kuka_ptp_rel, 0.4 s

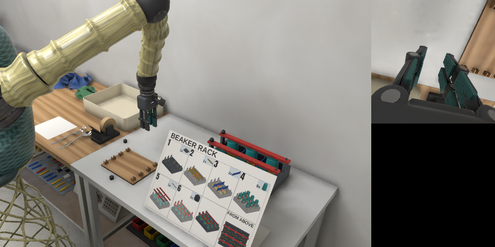R joints 121 13 34 110 -67 -39 -34, 666 -41 116, 0 0 -100, -97 -23 0, 34. Torso joints 775. Camera -37 -1252 926, 52 69 -50, 81 -59 2

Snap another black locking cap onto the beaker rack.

PTP_REL {A1 -0.78, A2 -8.73, A3 -0.15, A4 3.47, A5 -3.95, A6 5.87, A7 12.56}
SET_torso({t1 -1.6})
